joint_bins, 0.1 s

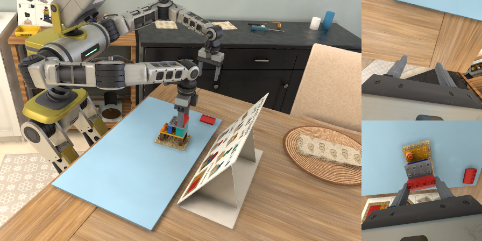R joints 105 5 -109 69 -69 79 56, 502 4 124, 0 1 -100, -4 100 1, 63. L joints 116 57 -123 82 -75 82 103, 488 383 131, 0 0 -100, -99 12 0, 73. Torso joints 326. Base. Camera 796 -969 835, -24 78 -58, 93 35 8

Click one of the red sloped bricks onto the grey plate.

127 128 128 128 128 127 128 123 128 128 128 128 128 128 128 169 128 128 128 128
